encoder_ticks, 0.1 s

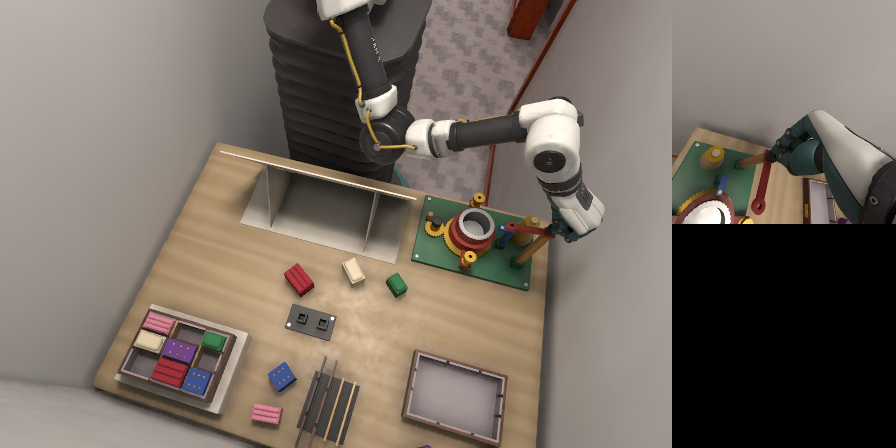R joints 25 21 100 15 -88 11, 542 -358 252, 0 0 -100, 99 -17 0, 0, tips 15 46 123, 25 49 125, 5 47 124, -10 40 64, -21 39 58. Torso joints 448. Base. Camera 268 -831 953, -17 41 -90, 93 37 -1
2338,2284,3181,2214,1044,2178,0,15,46,123,25,49,125,5,47,124,-10,40,64,-21,39,58,448,0,0,2048

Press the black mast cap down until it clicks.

2333,2280,3172,2210,1058,2176,0,16,51,121,22,46,123,6,45,123,-10,40,61,-21,39,56,448,0,0,2048
